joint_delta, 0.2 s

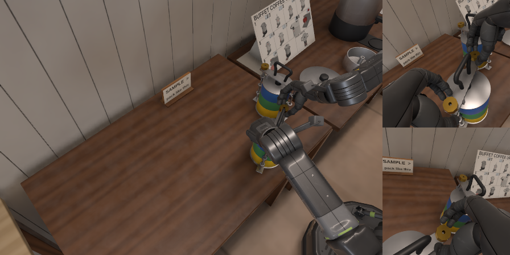R joints 103 -4 -94 67 58 -91 123, 605 83 192, 24 23 -94, 71 -71 1, 35, tips 15 21 125, 24 71 125, 6 71 126, -10 42 58, -22 41 52. L joints 90 49 -73 75 106 -67 -3, 586 227 192, -19 -29 -94, -84 54 0, 35, tips 16 -21 125, 24 -71 126, 6 -70 125, -10 -42 58, -22 -41 52. Torso joints 247. Base. Camera 507 728 883, 35 -47 -81, -81 -58 -1

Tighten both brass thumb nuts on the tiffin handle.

R485590523586495630327505t501498500i500502500m500503500r500499506l500499504 L522555453643333581831504t499501500i500497500m500497500r500502504l500501505 B500500500
